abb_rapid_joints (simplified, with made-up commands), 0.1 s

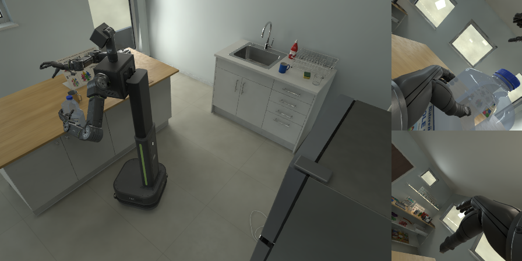R joints 75 18 -76 123 -6 -66 76, 487 135 1373, 68 50 -53, 43 32 85, 80, tips 13 -7 104, 17 85 106, 3 86 105, -10 87 103, -24 86 87. L joints -31 55 -7 118 -3 23 131, 378 193 1119, 16 -99 -1, -99 -16 -1, 61, tips 13 -2 105, 17 -76 106, 2 -76 105, -12 -77 102, -24 -76 91. Torso joints 925. Base. Camera -820 1452 2287, 15 -73 -66, -97 -23 4
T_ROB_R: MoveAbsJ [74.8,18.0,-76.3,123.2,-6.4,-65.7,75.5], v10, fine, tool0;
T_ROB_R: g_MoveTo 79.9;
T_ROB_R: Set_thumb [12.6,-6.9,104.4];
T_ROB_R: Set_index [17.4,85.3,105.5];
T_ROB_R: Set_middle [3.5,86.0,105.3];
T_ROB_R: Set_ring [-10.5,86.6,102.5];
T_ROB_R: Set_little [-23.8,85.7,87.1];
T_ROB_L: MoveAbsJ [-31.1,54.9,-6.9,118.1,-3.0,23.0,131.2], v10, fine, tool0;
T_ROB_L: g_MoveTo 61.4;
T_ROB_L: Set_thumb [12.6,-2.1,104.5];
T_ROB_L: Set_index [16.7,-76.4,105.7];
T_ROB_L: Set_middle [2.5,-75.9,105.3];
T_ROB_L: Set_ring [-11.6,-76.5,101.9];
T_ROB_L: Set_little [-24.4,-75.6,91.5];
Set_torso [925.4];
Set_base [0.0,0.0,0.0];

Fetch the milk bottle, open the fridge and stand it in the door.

T_ROB_R: MoveAbsJ [74.8,18.0,-76.3,123.3,-6.3,-65.8,75.5], v10, fine, tool0;
T_ROB_R: g_MoveTo 79.4;
T_ROB_R: Set_thumb [12.7,-6.6,104.6];
T_ROB_R: Set_index [17.4,85.0,105.9];
T_ROB_R: Set_middle [3.5,86.3,105.4];
T_ROB_R: Set_ring [-10.5,86.5,102.5];
T_ROB_R: Set_little [-23.7,86.3,87.0];
T_ROB_L: MoveAbsJ [-44.2,55.7,8.3,116.5,-0.2,29.3,133.3], v800, fine, tool0;
T_ROB_L: g_MoveTo 46.4;
T_ROB_L: Set_thumb [21.3,-43.8,95.5];
T_ROB_L: Set_index [17.1,-56.8,104.8];
T_ROB_L: Set_middle [3.4,-64.0,104.0];
T_ROB_L: Set_ring [-11.2,-70.6,101.9];
T_ROB_L: Set_little [-23.7,-71.7,92.5];
